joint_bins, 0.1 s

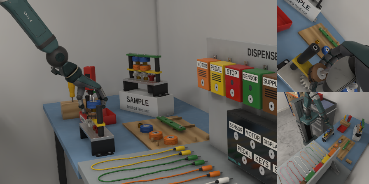R joints -3 12 135 -4 0, 502 36 947, 0 0 -100, 100 5 0, 42, tips 15 18 124, 21 75 125, 4 75 125. Torso joints 625. Base. Camera 59 -1483 1320, 38 90 -20, 92 -40 -6

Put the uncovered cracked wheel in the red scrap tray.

128 120 126 138 128 72 128 128 128 128 128 128 128 128 128 128 128 128 128
